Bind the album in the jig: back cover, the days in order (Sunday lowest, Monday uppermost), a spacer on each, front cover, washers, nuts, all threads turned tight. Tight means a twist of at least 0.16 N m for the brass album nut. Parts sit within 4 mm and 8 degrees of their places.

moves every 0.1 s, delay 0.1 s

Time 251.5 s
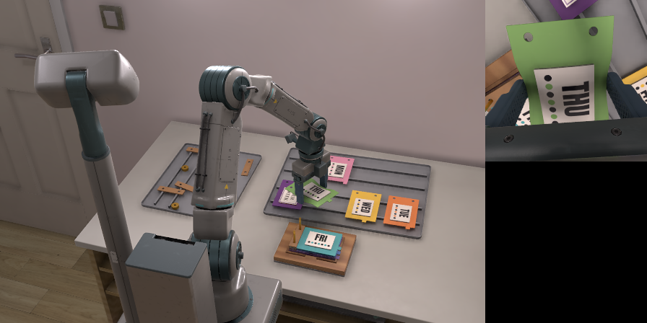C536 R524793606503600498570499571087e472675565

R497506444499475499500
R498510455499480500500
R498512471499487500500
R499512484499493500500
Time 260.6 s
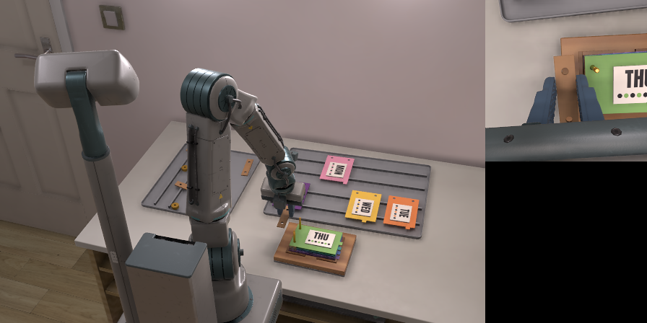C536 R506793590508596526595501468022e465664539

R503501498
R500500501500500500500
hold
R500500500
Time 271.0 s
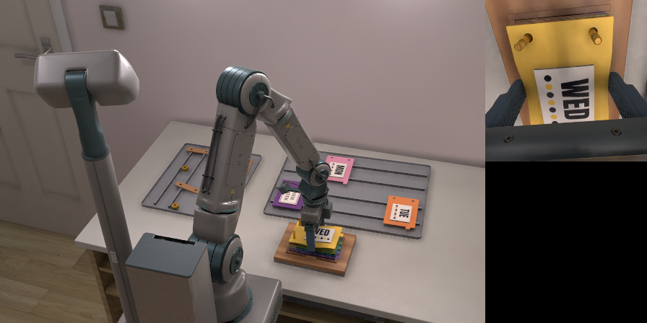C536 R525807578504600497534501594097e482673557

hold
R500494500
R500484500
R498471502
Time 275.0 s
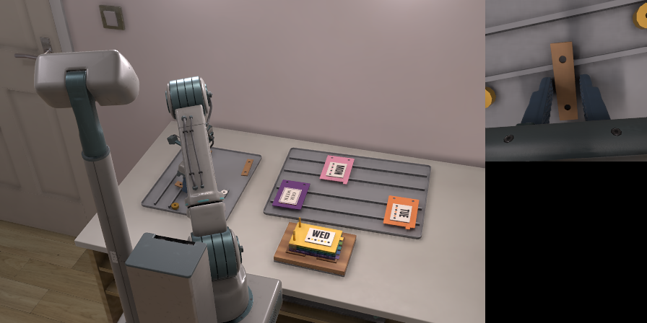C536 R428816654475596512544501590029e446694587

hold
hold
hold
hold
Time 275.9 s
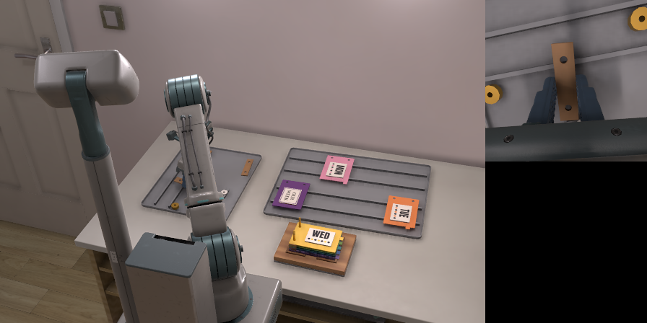C536 R428811653475596512545501589022e446692585

R528466472499517499500
R538468462498523498500
R544471455498527498500
R545475454497528498500
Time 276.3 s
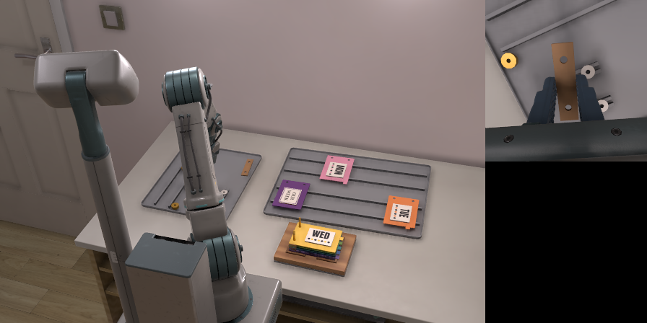C536 R441797642480597516566501576022e448680572

R547481452497529498500
R548487451497529498500
R549494450497530498500
R549499450496530498500
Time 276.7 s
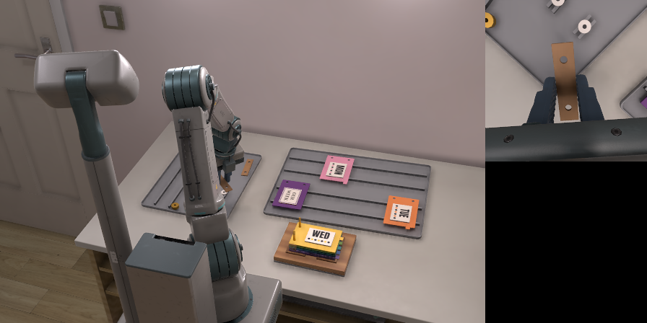C536 R461790624490597520590501544022e452669555

R549502449496531499500
R549503449496531499500
R548503450496530500500
R546503452496528500500
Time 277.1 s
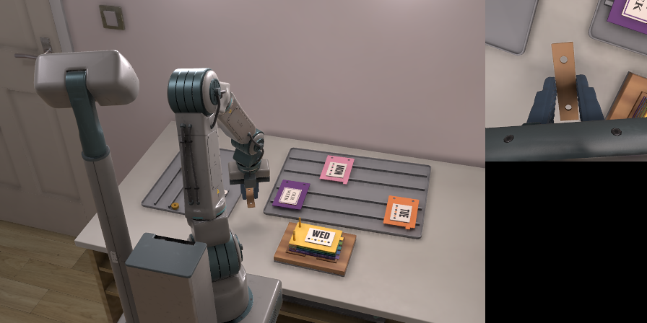C536 R482790605499598518600501503022e456665545

R540505458497525500500
R532507465497521500500
R523507476498515499500
R515505485498509499500
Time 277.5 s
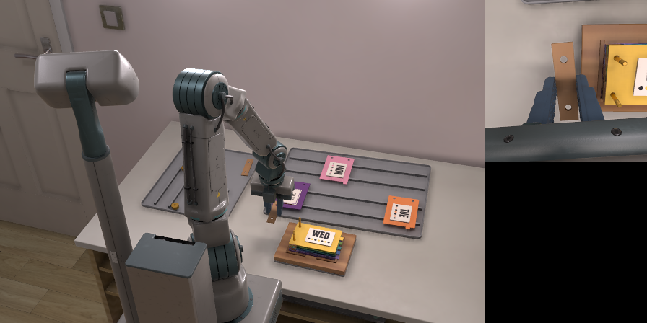C536 R498792590503599514595501470022e460664541

R507502493499504500500
R503501498
hold
hold
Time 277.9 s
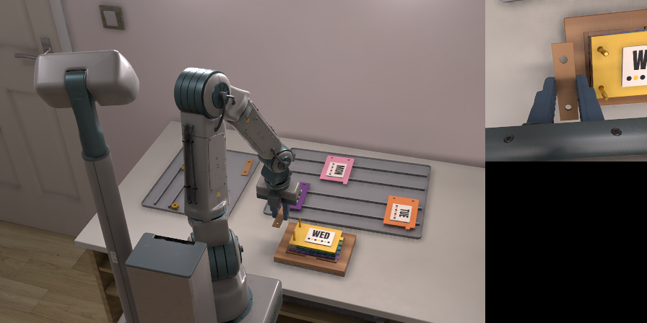C536 R501793588504599513594500465022e461664542

hold
R507501497
R514501493501500500500
R521502491
R522502490501500500500
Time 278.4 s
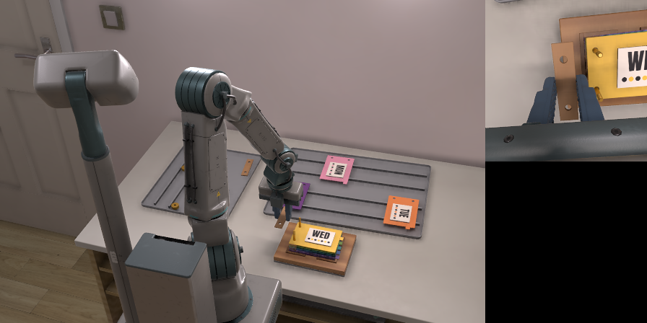C536 R504794587504599513594500465022e462665543

R519502492
R513502494
R507503497
R503505499
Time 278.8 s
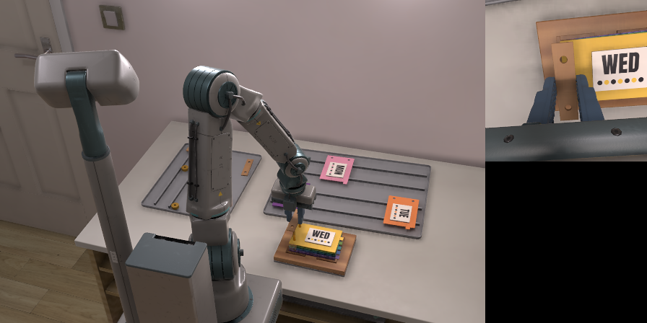C536 R511794584504599514594501465022e466666545

R500506500
R500507500
R500513500
R500519500
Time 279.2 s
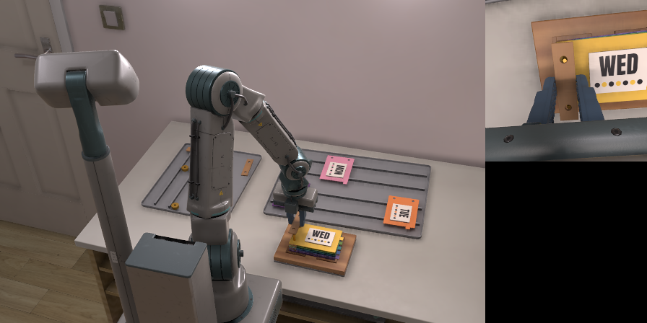C536 R512797584504599513594501465022e467666548

R500520501
R501516503
R501511502501500500500
R500507502
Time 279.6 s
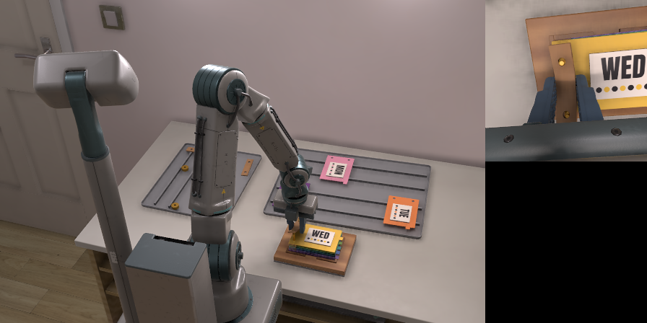C536 R512803583504599513594501465020e470669553

hold
hold
R500502501500500500507
hold
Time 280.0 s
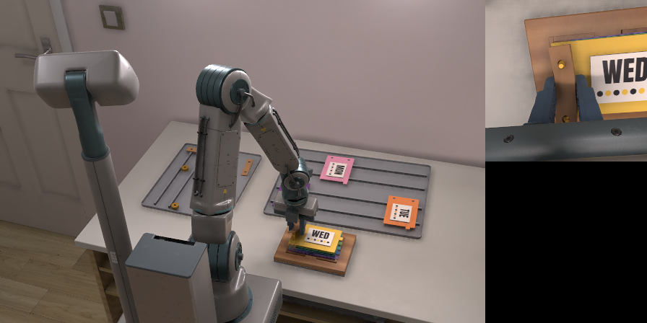C536 R512804583504599514594501465020e471669554

hold
hold
hold
hold
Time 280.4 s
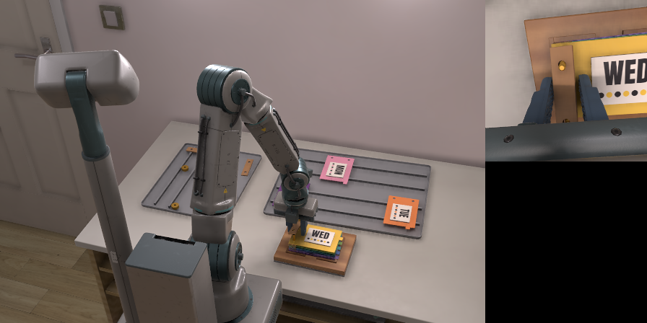C536 R512805584504599514594501465027e472670554

R500488501
R500477500
R499475498
R498482495
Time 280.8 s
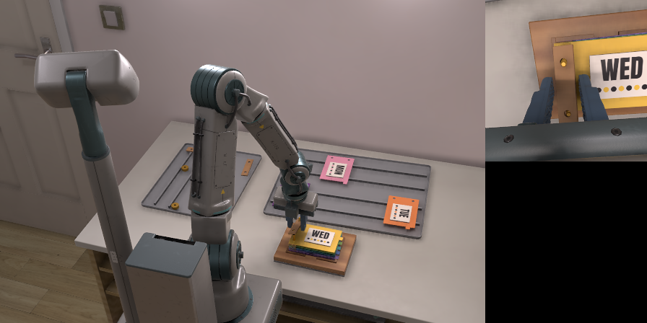C536 R512799584504599514594501465027e469668551

R499491497
hold
R500500500
R500500500500500500485
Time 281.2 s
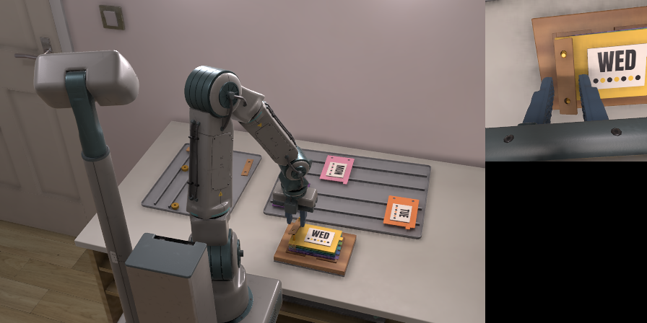C536 R512795583504599514594501465027e466666545

hold
hold
hold
R500501500
R500504500
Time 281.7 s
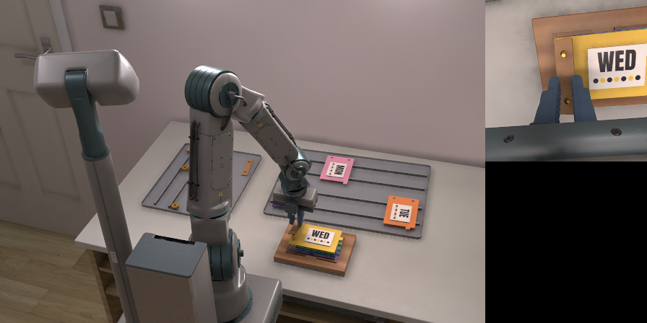C536 R512795583504599514594501465012e466666545

R500507500
R500508500
R500508500
hold
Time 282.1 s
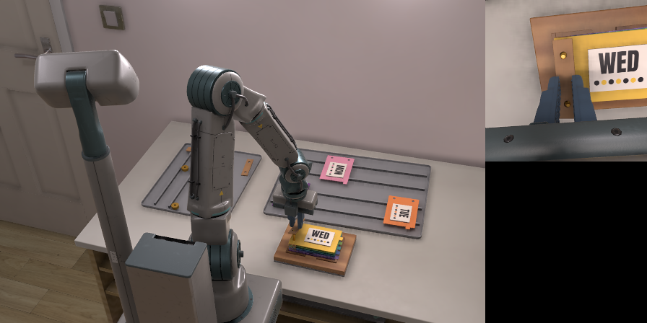C536 R512798583504599514594501465012e467666547

hold
hold
hold
R501502501
R502502500
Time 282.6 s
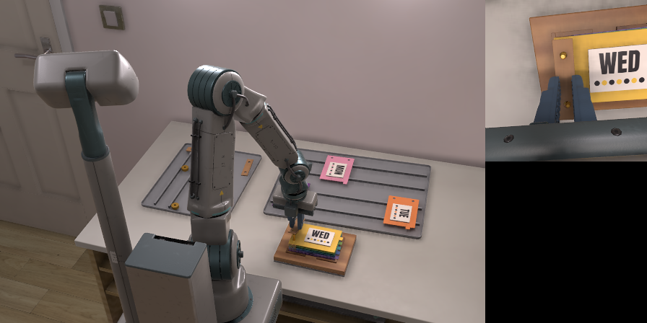C536 R512798582504599514594501465012e468667548

hold
hold
hold
R501499501
